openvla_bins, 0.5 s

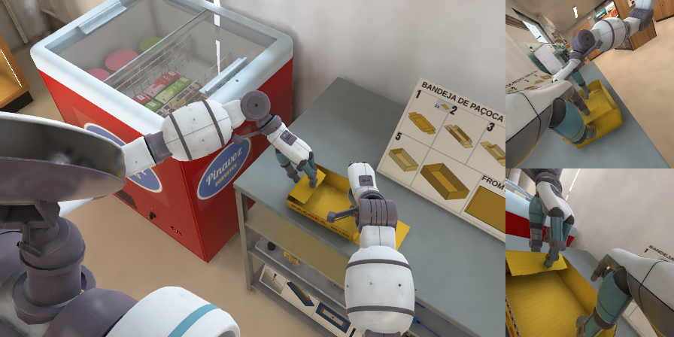R 283 56 1310, 8 26 96, 6 -96 26, 57, tips 23 1 145, 21 102 152, 9 55 93. L 137 31 1335, 26 72 65, -78 -24 57, 9, tips 21 -45 153, 21 -95 154, 9 -54 87. Base. Camera 1122, -4 -62 -78

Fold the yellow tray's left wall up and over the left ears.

116 122 102 87 148 169 95 128 137 132 128 128 128 128 128 128 128 128 128 128 128 128 0 128 128 128 128 128 128 128 128 127 128 128 128
